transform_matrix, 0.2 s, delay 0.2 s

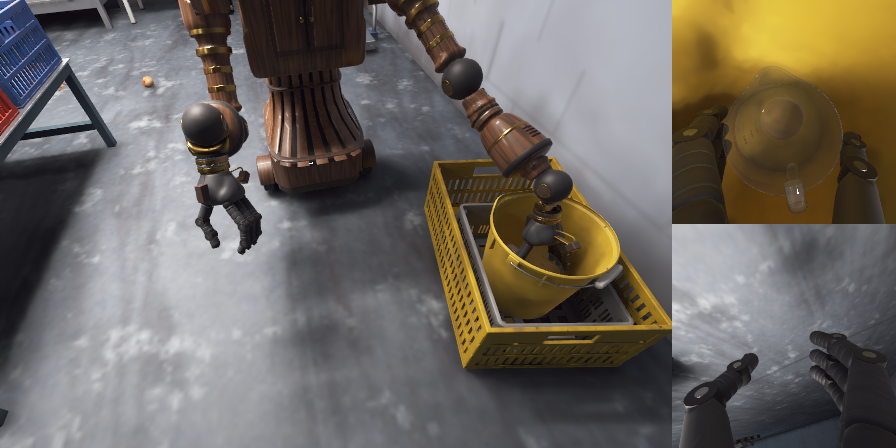R 608 -254 385, 47 -3 -88, 41 90 18, 59, tips 0 -39 145, 23 38 146, 0 38 147, -23 38 147. L 690 479 157, 31 2 -95, 4 -100 -1, 126, tips 0 78 144, 23 -71 147, 0 -72 147, -23 -71 147. Camera 1089 -108 915, -66 10 -74, 21 98 -5
right matrix: -0.784 0.405 0.470 0.608 0.443 0.896 -0.034 -0.254 -0.435 0.181 -0.882 0.385; gripper: 0.059; thumb: 0.000 -0.039 0.145; index: 0.023 0.038 0.146; middle: 0.000 0.038 0.147; ring: -0.023 0.038 0.147
left matrix: 0.950 0.039 0.310 0.690 0.035 -0.999 0.018 0.479 0.311 -0.006 -0.950 0.157; gripper: 0.126; thumb: 0.000 0.078 0.144; index: 0.023 -0.071 0.147; middle: 0.000 -0.072 0.147; ring: -0.023 -0.071 0.147

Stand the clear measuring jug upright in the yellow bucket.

right matrix: -0.784 0.405 0.470 0.608 0.443 0.896 -0.034 -0.254 -0.434 0.181 -0.882 0.385; thumb: 0.000 -0.040 0.145; middle: 0.000 0.037 0.146
left matrix: 0.950 0.039 0.310 0.691 0.035 -0.999 0.020 0.479 0.311 -0.008 -0.950 0.171; thumb: 0.000 0.074 0.145; index: 0.023 -0.074 0.147; middle: 0.000 -0.074 0.147; ring: -0.023 -0.074 0.147
